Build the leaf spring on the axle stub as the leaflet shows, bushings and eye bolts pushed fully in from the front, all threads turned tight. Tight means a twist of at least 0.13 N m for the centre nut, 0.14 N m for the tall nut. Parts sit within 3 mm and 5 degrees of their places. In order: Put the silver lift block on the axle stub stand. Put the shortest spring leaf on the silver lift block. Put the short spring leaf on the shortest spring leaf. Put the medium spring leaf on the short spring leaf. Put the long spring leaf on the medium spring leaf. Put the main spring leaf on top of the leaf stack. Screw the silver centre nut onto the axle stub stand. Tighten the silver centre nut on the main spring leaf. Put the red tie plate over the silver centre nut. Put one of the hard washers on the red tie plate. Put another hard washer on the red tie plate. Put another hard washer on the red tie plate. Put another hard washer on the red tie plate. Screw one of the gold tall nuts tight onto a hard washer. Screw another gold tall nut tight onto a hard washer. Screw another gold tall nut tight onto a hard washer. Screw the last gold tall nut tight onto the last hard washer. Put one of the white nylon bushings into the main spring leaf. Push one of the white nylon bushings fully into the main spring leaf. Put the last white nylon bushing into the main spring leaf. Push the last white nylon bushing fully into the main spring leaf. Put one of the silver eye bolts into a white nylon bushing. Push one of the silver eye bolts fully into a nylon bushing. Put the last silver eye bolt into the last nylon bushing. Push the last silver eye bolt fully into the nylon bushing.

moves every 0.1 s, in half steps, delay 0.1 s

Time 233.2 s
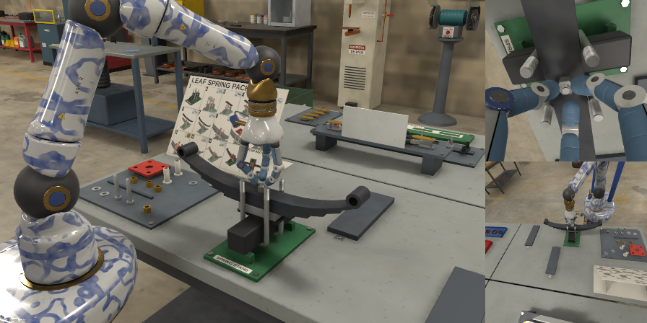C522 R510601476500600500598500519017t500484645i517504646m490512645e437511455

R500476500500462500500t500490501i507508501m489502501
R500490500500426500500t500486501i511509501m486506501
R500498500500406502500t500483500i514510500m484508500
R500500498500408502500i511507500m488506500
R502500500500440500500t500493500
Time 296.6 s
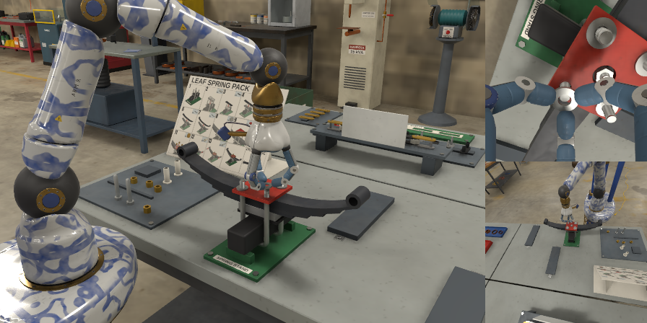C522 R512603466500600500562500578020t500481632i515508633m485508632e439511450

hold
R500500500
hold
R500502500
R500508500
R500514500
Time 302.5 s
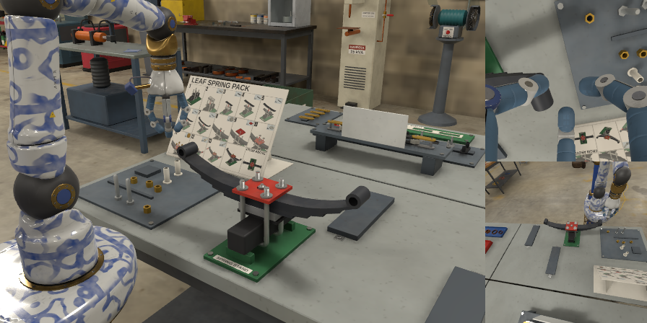C522 R451585514501600500484500599031t500474645i519511645m481511645e414505445

R441534504500472502500t500498501
R449544503500472500500
R460554502500474500500
R470562503500474502500
R482570500502476502500
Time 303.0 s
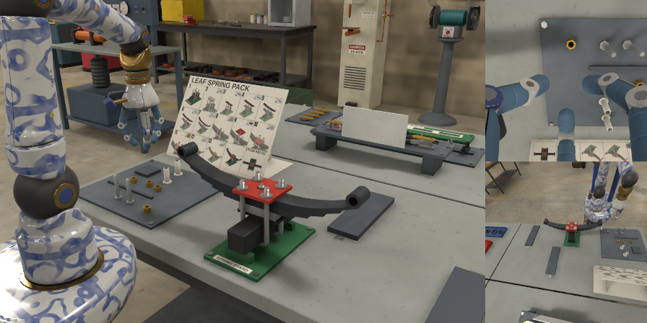C522 R437595514501600500461501592038t500473647i523514647m477514647e411505444

R492576499502476500500
R498576500500478500500
R500576500500480500500
R500572500500482500500
R500564498500482500500
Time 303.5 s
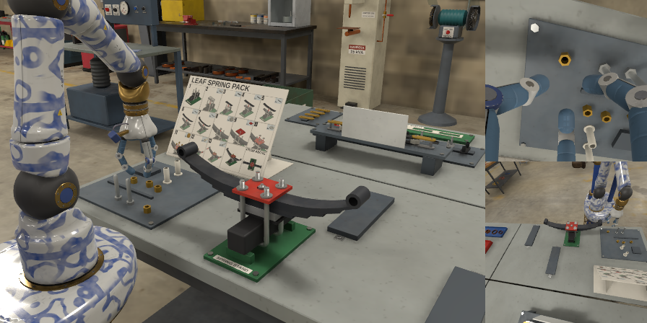C522 R434614515500600500442500582038t500473647i523514647m477514647e415506451

R500552500502486500500
R500542500502492500500
R500524500
R500508498500498500500
hold
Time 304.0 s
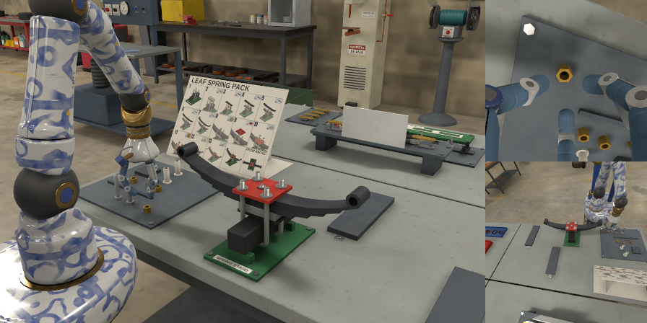C522 R434627515500600500434500575038t500473647i523514647m477514647e420508459

hold
R502520500500502500500
R502540498500504500500
R502546498500504500500
R502536498500504498500
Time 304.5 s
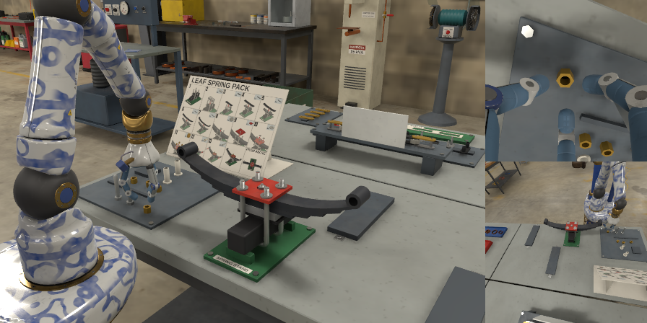C522 R434631514500600500435500576038t500473647i523514647m477514647e421509462

R502530498
R500526500
R500516500
hold
hold
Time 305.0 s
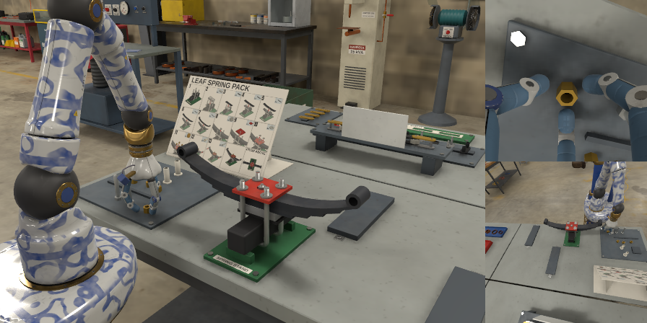C522 R435639514500600500436500577038t500473647i523514647m477514647e424511467

Rt500503500i498498500m502498500
Rt500505500i496497500m504497500
Ri496497500m504497500
Rt500505500i496498500m505497500
Rt500505500i495498500m505497500
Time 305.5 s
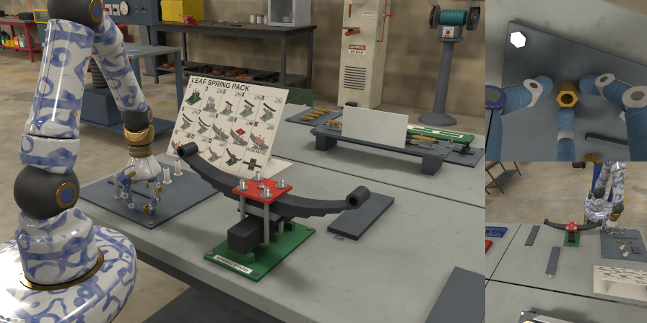C522 R435639514500600500436500577030t500477647i520511647m480511647e424511467

Rt500505500i495498500m505497500
Rt500505500i495497500m505497500
Rt500505500i496497500m505497500
Rt500505500i495497500m505497500
Rt500503498i495497497m505497497
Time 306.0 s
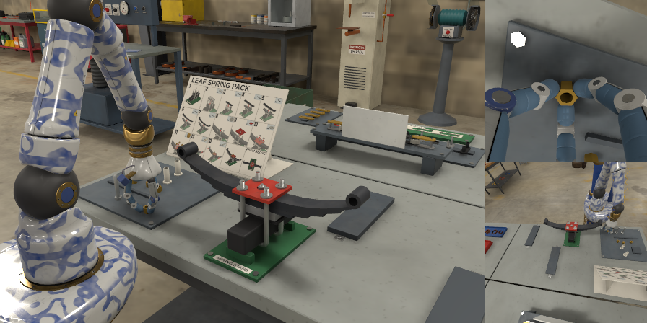C522 R435639514500600500436500577017t500484647i515509647m486508647e424511467

Rt500508495i488493492m512493492
Rt500514492i481489487m519489487
Rt500516492i480489487m520489487
hold
hold
R500474500500498500500i481489488
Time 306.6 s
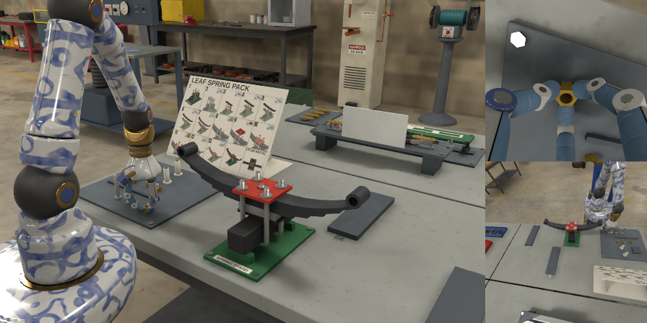C522 R435639514500600500436500577013t500485646i513508646m488507646e424511467

R500444500500494500500
R500416500500490500500
R500402500500488502500
R500392500500486502500
R500390500500484500500
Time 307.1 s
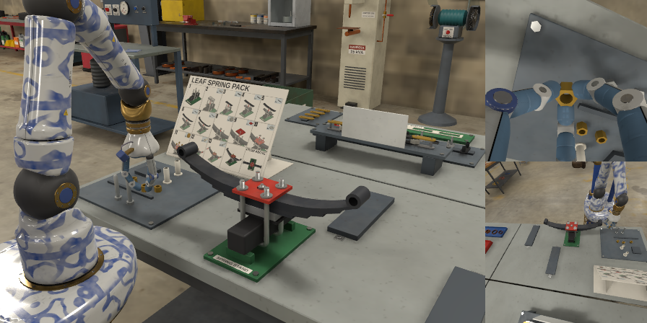C522 R435621514500600500430500572013t500485646i513508646m488507646e418507456

R502388500500484500500
R508390501498484500500
R526396499498482502500
R549406497498480502500
R575430494500480500500
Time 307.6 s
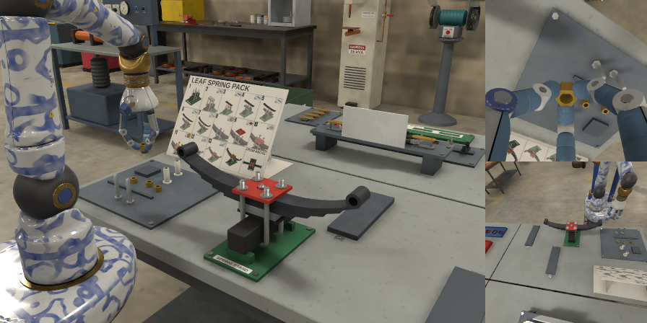C522 R438592514500600500420500560013t500485646i513508646m488507646e411505443

R596456490500480500500
R608480487498482500500
R610494485498484500500
R609500477500484498500
R606502469500484498500
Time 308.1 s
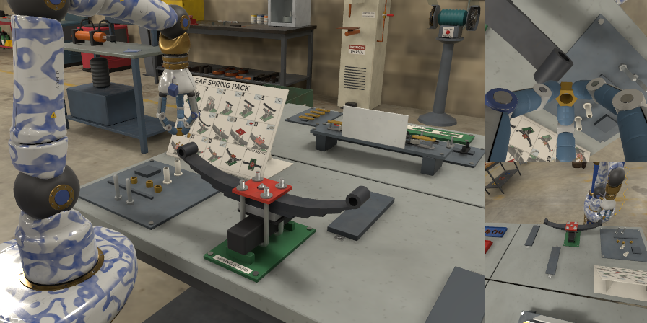C522 R463584511499600500411499546013t500485646i513508646m488507646e416505447

R603502460500484498500
R599502452500484498500
R594500443500484498500
R591500439500484498500
R591500437500484498500
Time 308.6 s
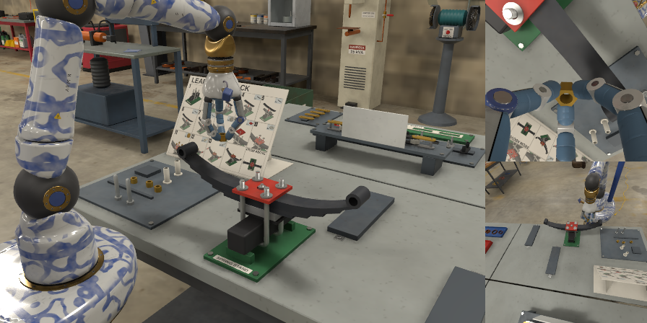C522 R489584499500600500405500533013t500485646i513508646m488507646e426507451

R589500435500486498500
R589500435500486500500
R587502434498484500500
R581518440498482498500e549520509
R570536449500484498500
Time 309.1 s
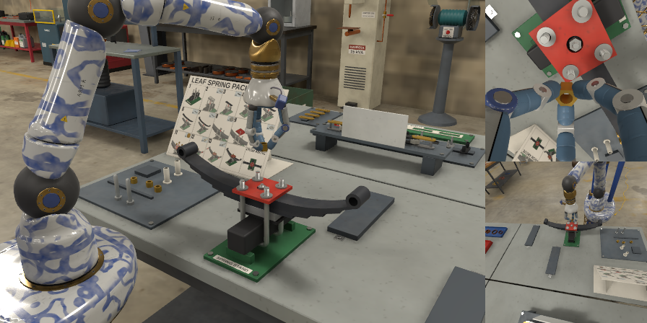C522 R513585482499600500402499519013t500485646i513508646m488507646e439511452

R543548468500488498500
R520552486500492498500
R502532498
R498512502
hold
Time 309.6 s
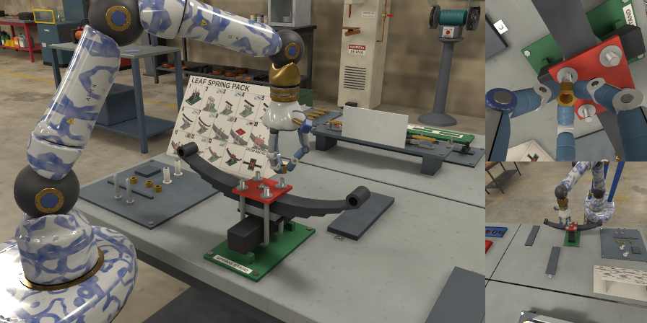C522 R521595477500600500401500511013t500485646i513508646m488507646e446515453

hold
hold
hold
R500500498e505500488
Re508500481
hold
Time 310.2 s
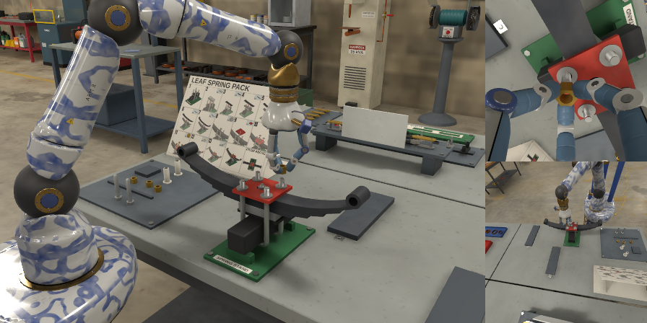C522 R521595477500600500401500511013t500485646i513508646m488507646e446515452

hold
hold
hold
R500500500500498500500
R500506500500488500500
R500512500500480500500
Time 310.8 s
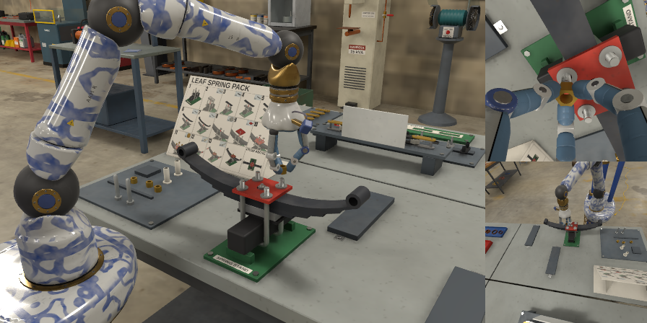C522 R521595477500600500401500510013t500485646i513508646m488507646e447515451

R500514502500478502500
R500514502500478502500
R500514500500486500500
R500516500500494500500
R498518500
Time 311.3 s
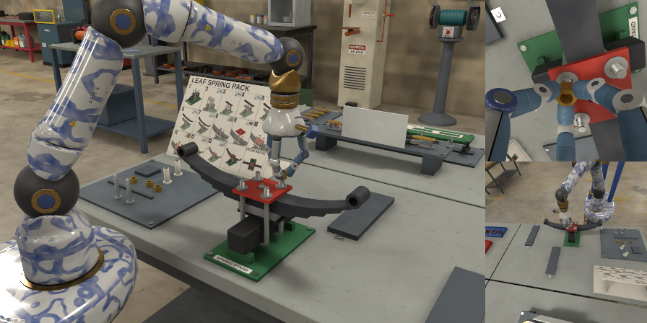C522 R521599477500600500400500493013t500485646i513508646m488507646e448515450

R500518500
R500510500
hold
R500506500
hold
R500506500500506500500t500514493i483490490m519490489
